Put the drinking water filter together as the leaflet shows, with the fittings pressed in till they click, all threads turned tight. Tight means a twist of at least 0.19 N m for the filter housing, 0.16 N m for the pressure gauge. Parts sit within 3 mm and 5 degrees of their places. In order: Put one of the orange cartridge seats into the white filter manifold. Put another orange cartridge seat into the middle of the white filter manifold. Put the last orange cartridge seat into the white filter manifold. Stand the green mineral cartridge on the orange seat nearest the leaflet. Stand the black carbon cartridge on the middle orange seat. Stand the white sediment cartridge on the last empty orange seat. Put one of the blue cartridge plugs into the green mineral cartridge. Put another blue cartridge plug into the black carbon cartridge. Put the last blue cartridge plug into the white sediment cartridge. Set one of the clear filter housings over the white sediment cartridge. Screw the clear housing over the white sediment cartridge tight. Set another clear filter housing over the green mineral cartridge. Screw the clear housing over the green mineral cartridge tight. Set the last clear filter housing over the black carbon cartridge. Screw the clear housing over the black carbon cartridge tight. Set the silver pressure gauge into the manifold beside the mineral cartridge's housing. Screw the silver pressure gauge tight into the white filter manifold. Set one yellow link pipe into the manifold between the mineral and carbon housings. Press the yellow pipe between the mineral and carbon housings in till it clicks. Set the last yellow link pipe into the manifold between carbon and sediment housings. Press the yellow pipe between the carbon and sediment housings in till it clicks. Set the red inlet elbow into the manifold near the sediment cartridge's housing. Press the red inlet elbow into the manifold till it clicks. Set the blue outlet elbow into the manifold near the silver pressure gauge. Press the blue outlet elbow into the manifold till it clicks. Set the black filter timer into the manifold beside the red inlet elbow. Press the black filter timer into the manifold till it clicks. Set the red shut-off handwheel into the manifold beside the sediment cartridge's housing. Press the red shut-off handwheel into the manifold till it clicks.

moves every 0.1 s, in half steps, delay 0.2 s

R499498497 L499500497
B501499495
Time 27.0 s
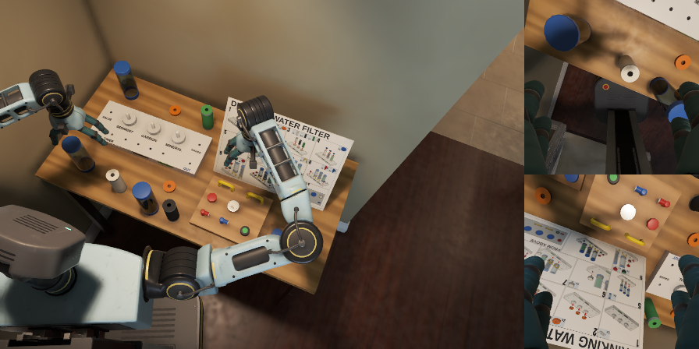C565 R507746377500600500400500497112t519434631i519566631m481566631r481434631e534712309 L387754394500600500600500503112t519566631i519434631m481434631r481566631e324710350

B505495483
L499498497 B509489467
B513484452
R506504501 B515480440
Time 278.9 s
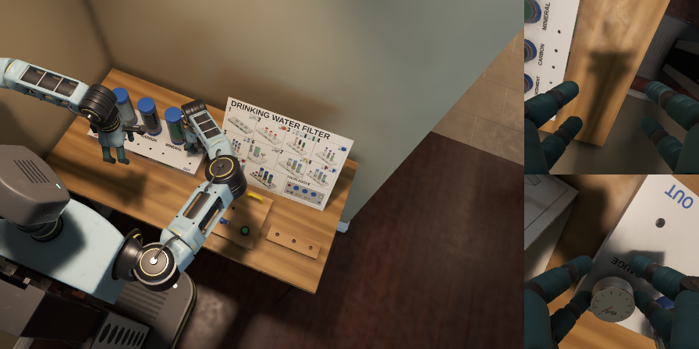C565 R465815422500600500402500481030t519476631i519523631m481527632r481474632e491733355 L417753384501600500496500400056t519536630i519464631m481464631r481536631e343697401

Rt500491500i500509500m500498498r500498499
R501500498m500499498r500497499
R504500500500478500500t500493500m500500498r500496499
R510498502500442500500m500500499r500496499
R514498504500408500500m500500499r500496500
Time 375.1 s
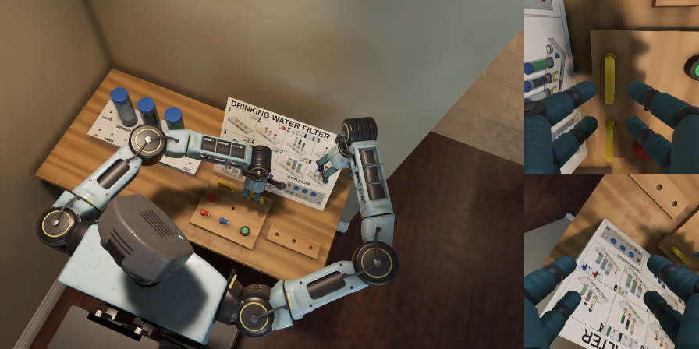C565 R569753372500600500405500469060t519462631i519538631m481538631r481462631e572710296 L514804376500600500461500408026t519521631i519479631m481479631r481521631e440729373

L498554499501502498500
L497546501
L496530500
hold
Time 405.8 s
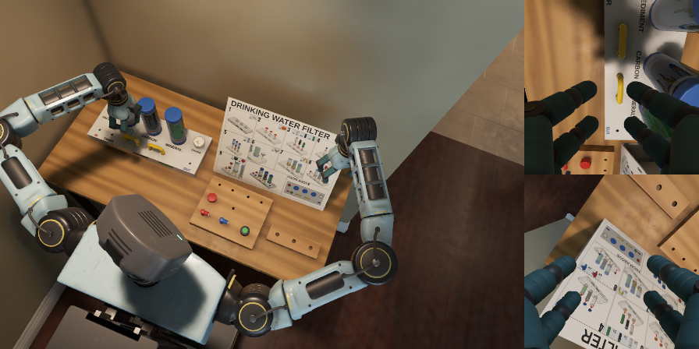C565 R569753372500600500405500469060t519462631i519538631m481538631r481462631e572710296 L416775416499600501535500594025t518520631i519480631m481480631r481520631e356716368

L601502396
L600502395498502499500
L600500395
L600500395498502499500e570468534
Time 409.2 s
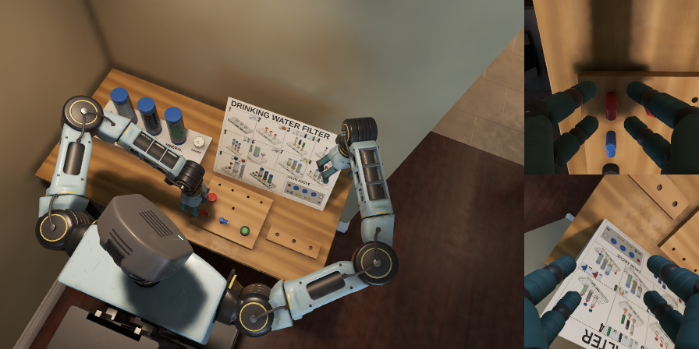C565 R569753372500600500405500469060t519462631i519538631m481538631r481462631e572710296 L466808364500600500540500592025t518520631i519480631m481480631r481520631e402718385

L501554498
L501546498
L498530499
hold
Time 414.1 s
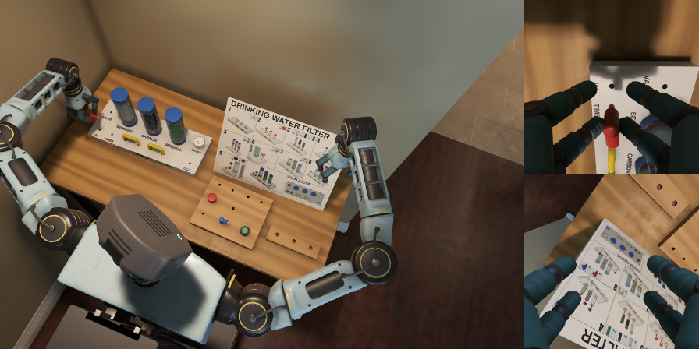C565 R569753373500600500405500469060t519462631i519538631m481538631r481462631e572711296 L369801441500600499536501593025t518520631i519480631m481487630r481513630e355725369

hold
hold
hold
hold
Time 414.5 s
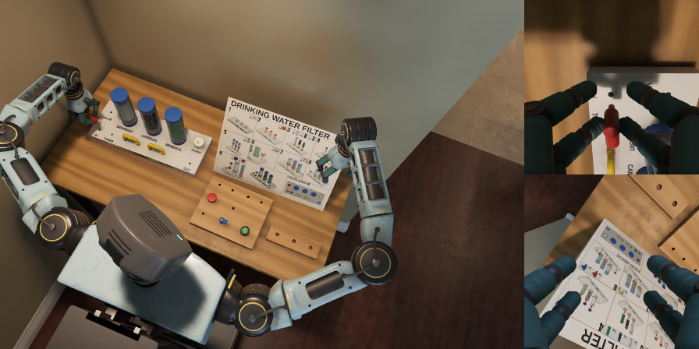C565 R569753372500600500405500469060t519462631i519538631m481538631r481462631e572711296 L369803441500600500536500593025t518520631i519480631m481487630r481513630e355726369

hold
L502496496
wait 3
L502510496501502498500
L503524497500506496500
L503538497500508496500
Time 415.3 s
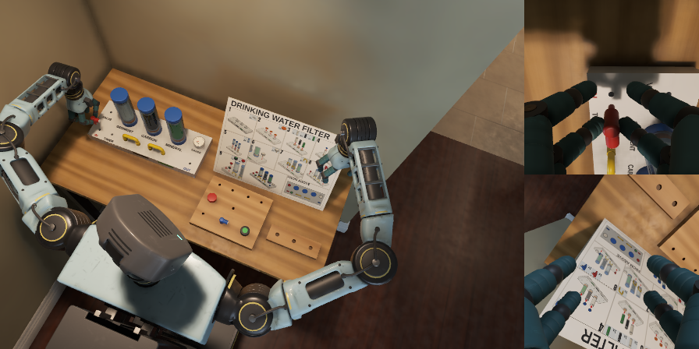C565 R569753372500600500405500469060t519462631i519538631m481538631r481462631e572711296 L369803441500600500536500593025t518520631i519480631m481487630r481513630e355726369

L503544497501510494500
L502540496
L502532496
L502522496
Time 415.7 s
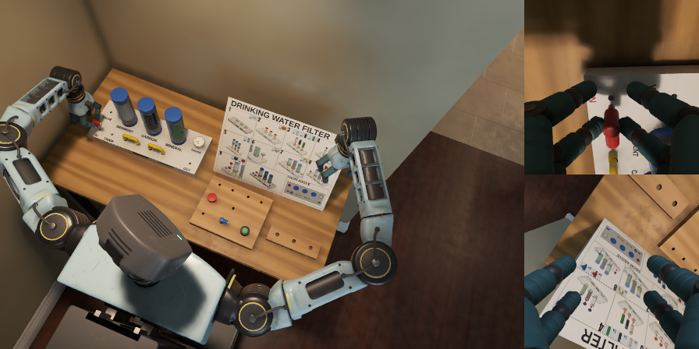C565 R569753372500600500405500469060t519462631i519538631m481538631r481462631e572711296 L369809441502600499540500592025t518520631i519480631m481487630r481513630e356728370

L501516498
L501510498
hold
hold
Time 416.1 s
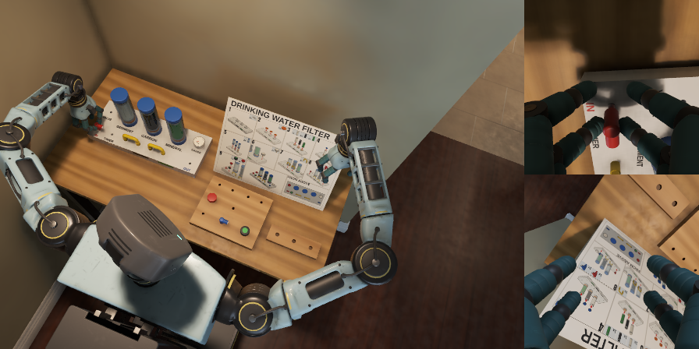C565 R569753372500600500405500469060t519462631i519538631m481538631r481462631e572711296 L369814441503600500541499591025t518520631i519480631m481487630r481513630e356729371

hold
hold
L502506496
L502514496
L501514498
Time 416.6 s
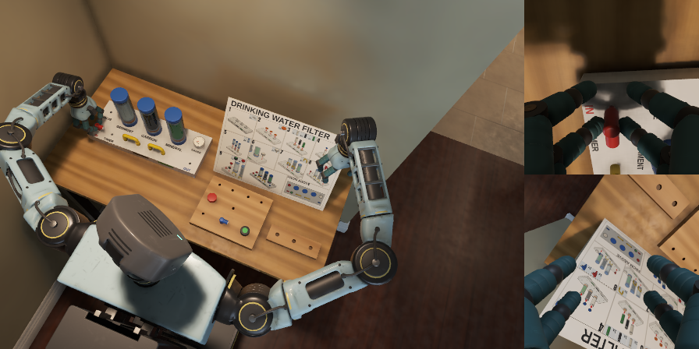C565 R569753372500600500405500469060t519462631i519538631m481538631r481462631e572711296 L369814441503600500541499591025t518520631i519480631m481487630r481513630e357730371

L501508498
hold
hold
Lm500512495r500488495
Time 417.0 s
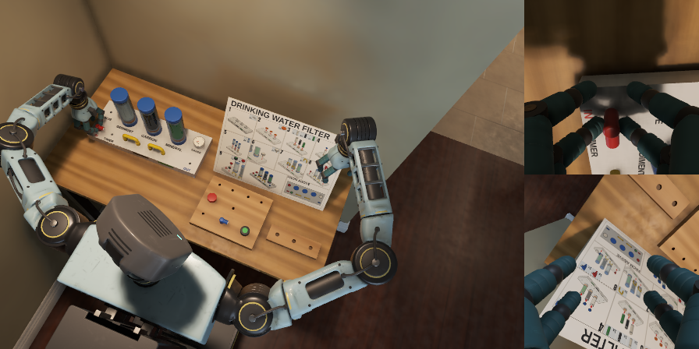C565 R569753372500600500405500469060t519462631i519538631m481538631r481462631e572711296 L369816441503600500541499591025t518520631i519480631m481487630r481513630e357730371

Lm500504499r500496499
Lt500501500i500499500m500499500r500501500
L501498498t500504500i500496500m500497500r500503500
L501488498t500506500i500494500m500495500r500505500
L501476498499500502500m500488500r500511500
L501466498500500504500
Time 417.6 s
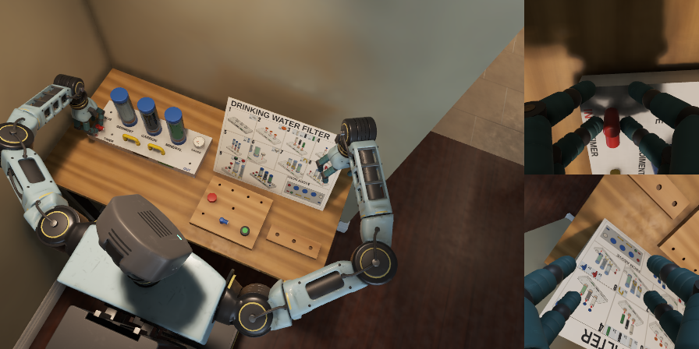C565 R569753372500600500405500469060t519462631i519538631m481538631r481462631e572711296 L369815441503600500541499591033t518525631i519476632m481483630r481517630e357730371

L501462498501500507500m500493501
L501472498
L501482498r500501501
hold
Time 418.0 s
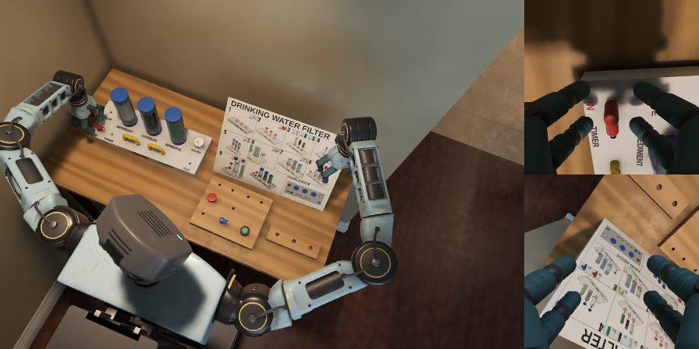C565 R569753372500600500405500469060t519462631i519538631m481538631r481462631e572711296 L369810441500600500541500591037t518526631i519474632m481474631r481526630e356728370

hold
hold
Lm500508500r500492500
Lm500512501r500488501
Lm500512501r500488501
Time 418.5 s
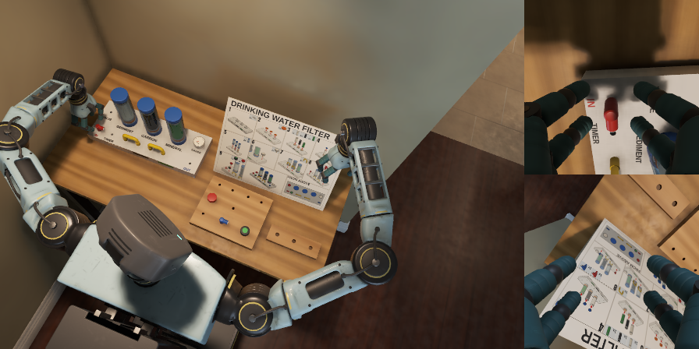C565 R569753372500600500405500469060t519462631i519538631m481538631r481462631e572711296 L369810441500600500541500591037t518526631i519474632m481477631r481523631e356728370

Lm500513500r500487500
Lm500509499r500491499
hold
hold
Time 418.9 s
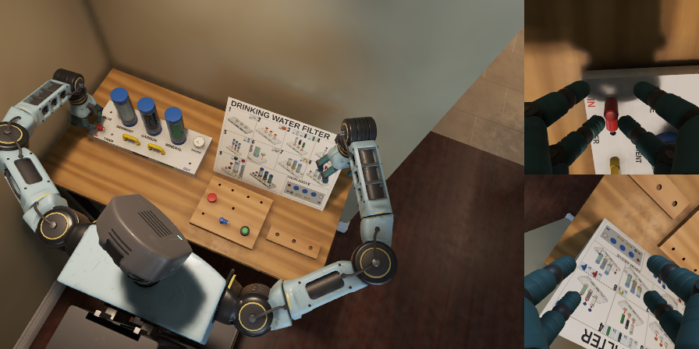C565 R569753372500600500405500469060t519462631i519538631m481538631r481462631e572711296 L369810441500600500541500591037t518526631i519474632m481490632r481510632e356728370

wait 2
L501508498
L501518498
L501526498
L499528497
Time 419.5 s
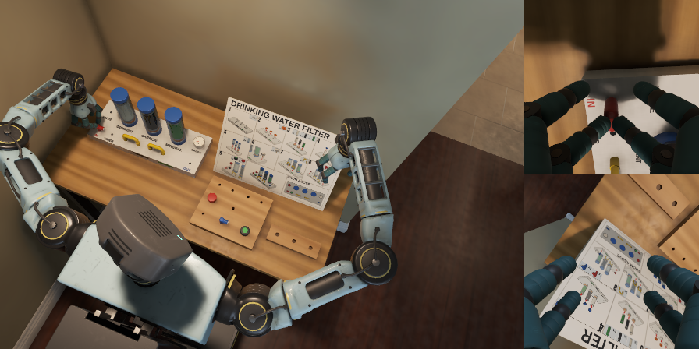C565 R569753372500600500405500469060t519462631i519538631m481538631r481462631e572711296 L369811441500600500541500591037t518526631i519474632m481492631r481508631e356729370

L499526497
Lm500498502
L498514499m500497503r500498500
L498504499r500497500
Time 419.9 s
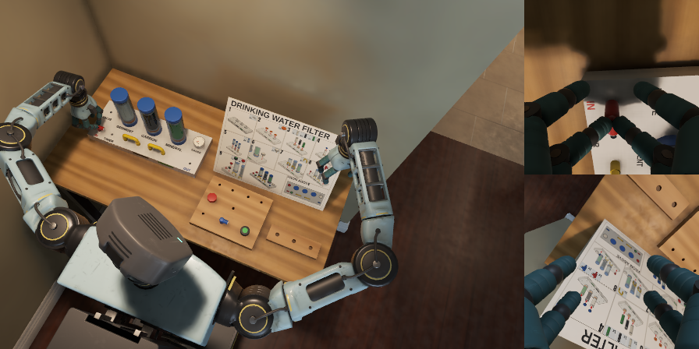C565 R569753372500600500405500468060t519462631i519538631m481538631r481462631e572711297 L370812441501600500541500591037t518526631i519474632m481493630r481509631e357729371

L498494499m500498504
L498488499r500496500
L499488497
L499490497m500499499r500501500
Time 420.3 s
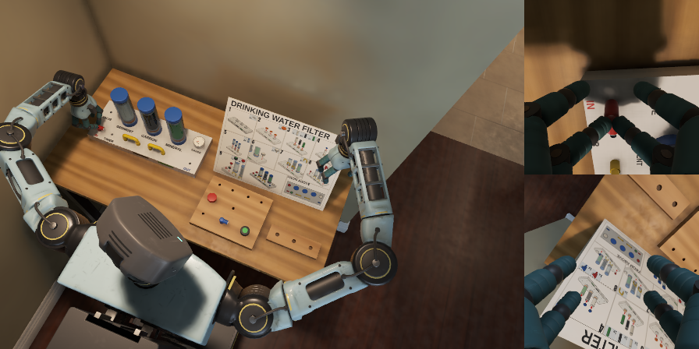C565 R569754373500600500405500469060t519462631i519538631m481538631r481462631e572711297 L370811441500600500541500591037t518526631i519474632m481492632r481507631e356729371

Lm500498498
Lm500501497
hold
Lm500501500
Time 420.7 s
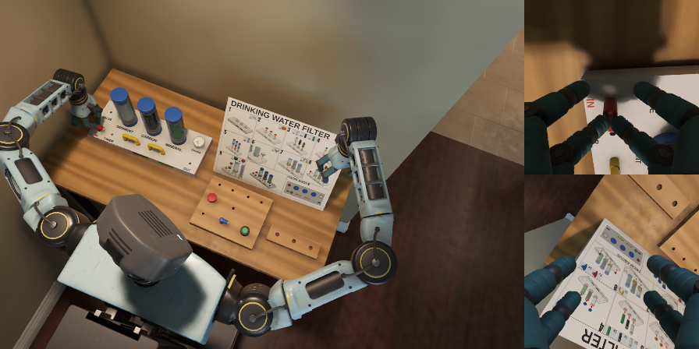C565 R569753372500600500405500469060t519462631i519538631m481538631r481462631e572711296 L369810441500600500541500591037t518526631i519474632m481491632r481508631e356728370

L501502498
L501510498
L502518496
L502522496
L501524498
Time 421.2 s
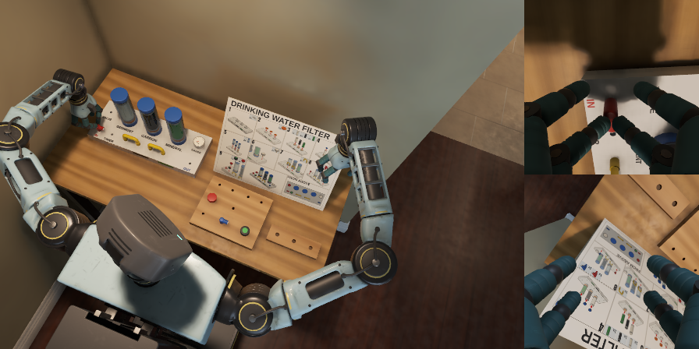C565 R569753372500600500405500469060t519462631i519538631m481538631r481462631e572711296 L369811441500600500541500591037t518526631i519474632m481492631r481508631e356729370

L500530500r500499499
L500532500m500498502
Lm500497503r500498499
L498522499m500498503r500497500
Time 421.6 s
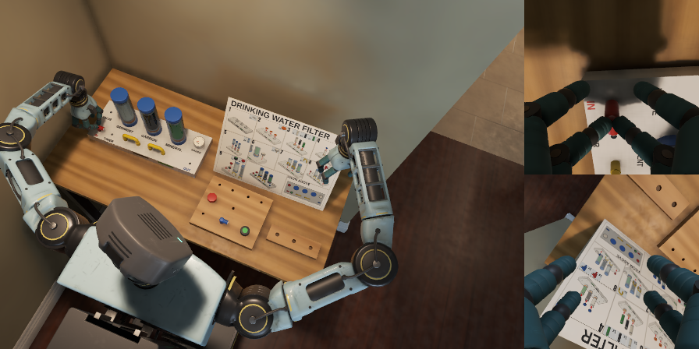C565 R569753372500600500405500468060t519462631i519538631m481538631r481462631e572711297 L370812441501600500540500591037t518526631i519474632m481493630r481509631e357730371

L500510500m500499503r500496501
L500500500m500501503r500495501
L500488500e495488496
L498484499e495488496
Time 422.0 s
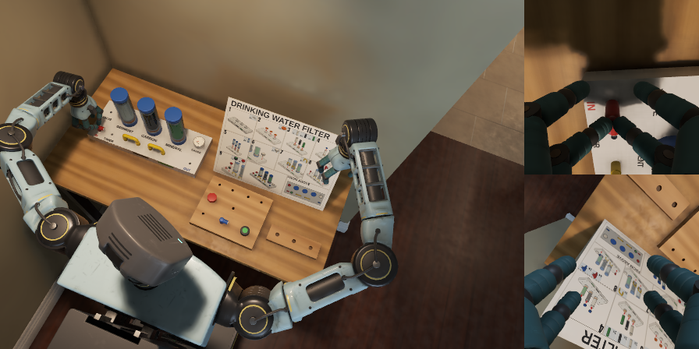C565 R569754372500600500405500469060t519462631i519538631m481538631r481462631e572711297 L369812441501600500541500591037t518526631i519474632m481493630r481509631e357729371

Lm500499499r500501498e496490498
Lm500499497
Lm500500498r500501499
L502496496
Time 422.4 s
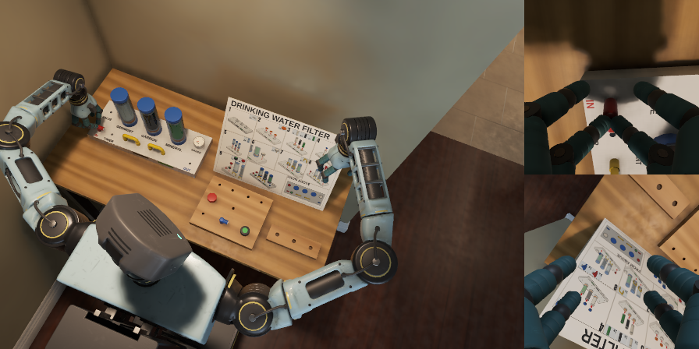C565 R569753373500600500405500469060t519462631i519538631m481538631r481462631e572710296 L369810441500600500541500591037t518526631i519474632m481492631r481508631e356728370

hold
L501494498t500496500i500504500m500486501r500514501
L501478498
L501454498r500512500
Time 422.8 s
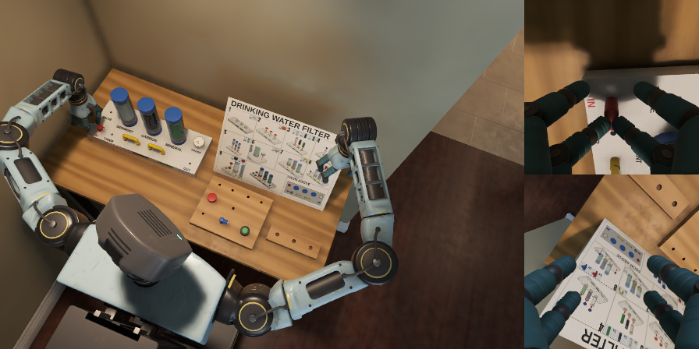C565 R569753372500600500405500469060t519462631i519538631m481538631r481462631e573710296 L369810441500600500541500591037t518526631i519474632m481492631r481508631e356728370

L504418495
L510388491t500499500
L531378474
L553386458
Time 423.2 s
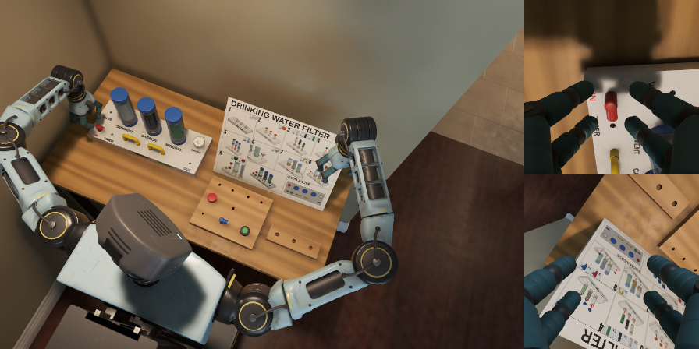C565 R569753372500600500405500469060t519462631i519538631m481538631r481462631e573710296 L370802441500600500541500591029t518523631i519477631m481478632r481521631e353725368

L581414437
L600446423
L613472414e490492487
L619488412e498488495
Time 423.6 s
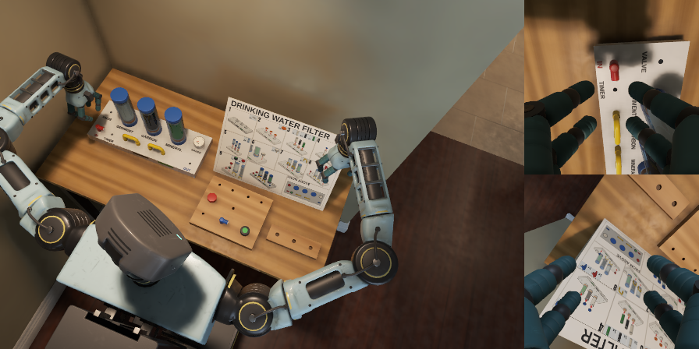C565 R569753372500600500405500469060t519462631i519538631m481538631r481462631e572710296 L381784433500600501541499591028t518522631i519477631m481478632r481522631e349722363

L620496408
L620500408
L621500406
L623500407498498499500
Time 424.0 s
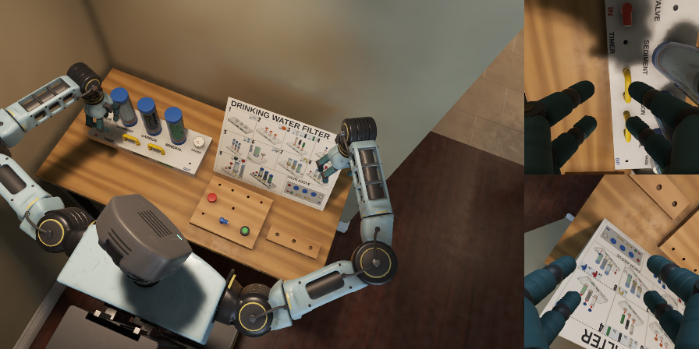C565 R569753372500600500405500469060t519462631i519538631m481538631r481462631e572710296 L397783421499600501541499591028t518522631i519477631m481478632r481522631e348721362

L623500407
L623502407e547474542
L623502407e558470547
L621502406e570466550
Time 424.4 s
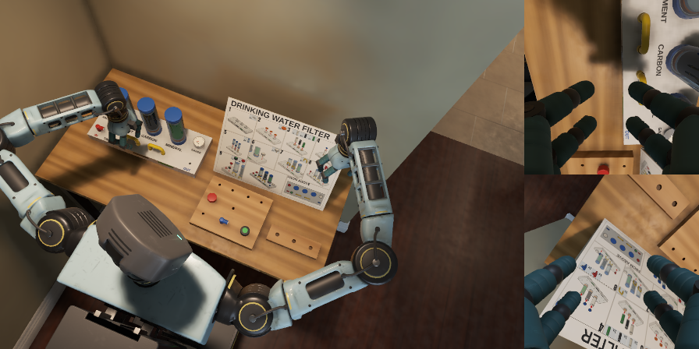C565 R569753372500600500405500469060t519462631i519538631m481538631r481462631e572710296 L419783405499600501540500592028t518522631i519477631m481478632r481522631e353718367

L621502406e581464550
L620500408
L620500408
L620500408
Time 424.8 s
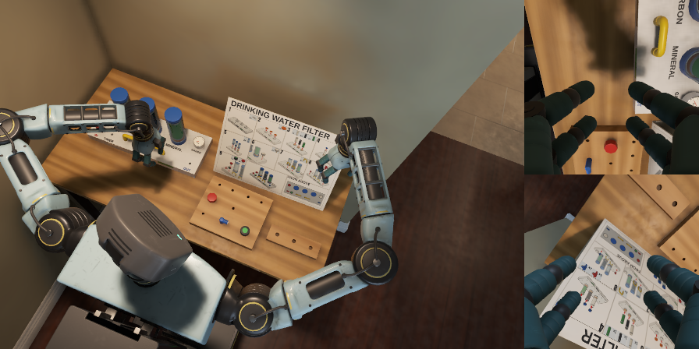C565 R569753372500600500405500469060t519462631i519538631m481538631r481462631e572710296 L436783392499600501540500592028t518522631i519477631m481478632r481522631e366712375

L621502406
L621502406
L623502407e638484522
L620508408497498497500e640490513
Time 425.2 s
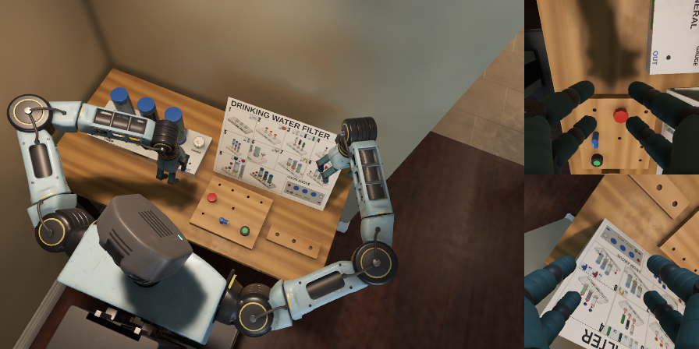C565 R569753372500600500405500469060t519462631i519538631m481538631r481462631e572710296 L458783376498600501540500592028t518522631i519477631m481478632r481522631e385708381

L614530412
L602556420
L577590437
L551612457
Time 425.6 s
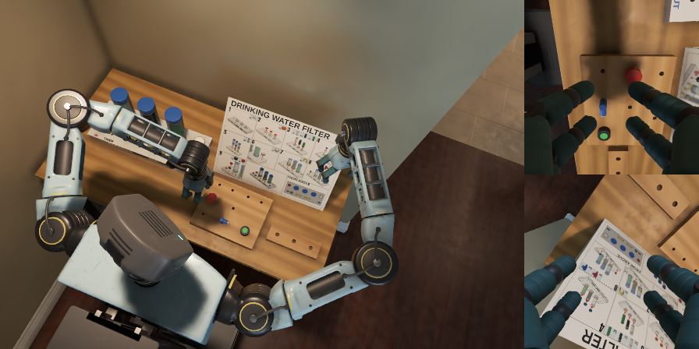C565 R569754372500600500405500469060t519462631i519538631m481538631r481462631e572710296 L474785364499600501539500592028t518522631i519477631m481478632r481522631e407708383

L526610476
L508590486
L501556494
L498528495
